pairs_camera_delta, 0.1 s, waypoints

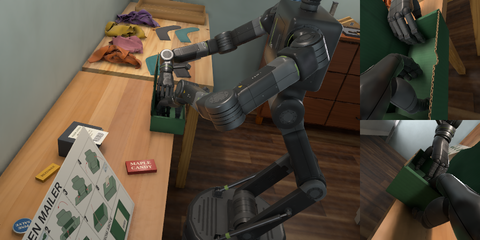R -56 -79 1546, -10 98 18, 11 19 -97, 13, tips 16 34 122, 20 62 125, 5 61 124, -13 60 121, -28 64 109. L -38 -1 1428, -13 84 52, 50 51 -70, 54, tips 15 -12 124, 21 -81 125, 4 -81 125, -13 -82 121, -27 -84 109. Base. Camera 1580, 13 -84 -53

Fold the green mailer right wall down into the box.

R: position x=+1 y=-3 z=-4 rotation rx=-1.4 ry=+0.1 rz=-0.4 grip=-1 thumb thumb_x=+1 thumb_y=+0 thumb_z=+0 index index_x=+0 index_y=-1 index_z=+0 middle middle_x=+0 middle_y=-1 middle_z=+0 ring ring_x=+0 ring_y=-1 ring_z=+0 little little_x=+0 little_y=+0 little_z=+0 | L: position x=+1 y=+9 z=+1 rotation rx=-1.3 ry=-0.1 rz=-1.2 grip=-1 thumb thumb_x=+0 thumb_y=+0 thumb_z=+0 index index_x=-1 index_y=+3 index_z=+0 middle middle_x=+0 middle_y=-1 middle_z=+1 little little_x=+0 little_y=+0 little_z=+0 | base forward=+0 left=+0 turn_left=+0.0
